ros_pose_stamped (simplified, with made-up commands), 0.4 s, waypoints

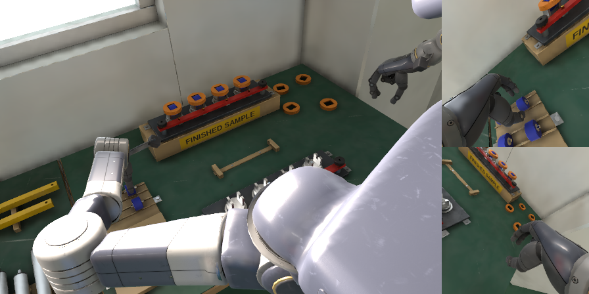R 420 -399 153, 0 1 -100, 97 25 0, 34, tips 15 22 125, 24 71 126, 6 71 125, -10 40 66, -21 39 59. L 637 326 55, 0 0 -100, -100 2 0, 43, tips 15 -18 124, 23 -76 125, 6 -76 125, -10 -40 66, -21 -39 60. Base. Camera -83 385 760, 66 -33 -68, -51 -86 -8
right_pose: {position: {x: 0.4199, y: -0.3987, z: 0.1528}, orientation: {x: -0.614, y: -0.789, z: -0.002, w: 0.003}}
right_gripper: {position: 0.0344}
right_thumb: {thumb_x: 0.0151, thumb_y: 0.0219, thumb_z: 0.1246}
right_index: {index_x: 0.0240, index_y: 0.0713, index_z: 0.1257}
right_middle: {middle_x: 0.0060, middle_y: 0.0713, middle_z: 0.1248}
right_ring: {ring_x: -0.0097, ring_y: 0.0399, ring_z: 0.0661}
right_little: {little_x: -0.0211, little_y: 0.0394, little_z: 0.0592}
left_pose: {position: {x: 0.6367, y: 0.3263, z: 0.0546}, orientation: {x: 0.701, y: -0.713, z: -0.002, w: 0.001}}
left_gripper: {position: 0.0434}
left_thumb: {thumb_x: 0.0147, thumb_y: -0.0177, thumb_z: 0.1244}
left_index: {index_x: 0.0234, index_y: -0.0762, index_z: 0.1254}
left_middle: {middle_x: 0.0060, middle_y: -0.0760, middle_z: 0.1250}
left_ring: {ring_x: -0.0095, ring_y: -0.0404, ring_z: 0.0656}
left_little: {little_x: -0.0214, little_y: -0.0392, little_z: 0.0598}
base: {forward: 0.0000, left: 0.0000, turn_left: 0.000}

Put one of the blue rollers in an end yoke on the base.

right_pose: {position: {x: 0.4198, y: -0.3982, z: 0.1529}, orientation: {x: -0.614, y: -0.789, z: -0.001, w: 0.003}}
right_gripper: {position: 0.0348}
right_thumb: {thumb_x: 0.0152, thumb_y: 0.0219, thumb_z: 0.1246}
right_index: {index_x: 0.0240, index_y: 0.0712, index_z: 0.1257}
right_middle: {middle_x: 0.0070, middle_y: 0.0706, middle_z: 0.1248}
right_ring: {ring_x: -0.0098, ring_y: 0.0398, ring_z: 0.0660}
right_little: {little_x: -0.0208, little_y: 0.0395, little_z: 0.0593}
left_pose: {position: {x: 0.6368, y: 0.3268, z: 0.0288}, orientation: {x: 0.701, y: -0.713, z: -0.002, w: 0.000}}
left_gripper: {position: 0.0427}
left_thumb: {thumb_x: 0.0145, thumb_y: -0.0177, thumb_z: 0.1244}
left_middle: {middle_x: 0.0067, middle_y: -0.0758, middle_z: 0.1249}
left_ring: {ring_x: -0.0095, ring_y: -0.0405, ring_z: 0.0648}
left_little: {little_x: -0.0216, little_y: -0.0394, little_z: 0.0593}
base: {forward: -0.0002, left: -0.0001, turn_left: 0.000}
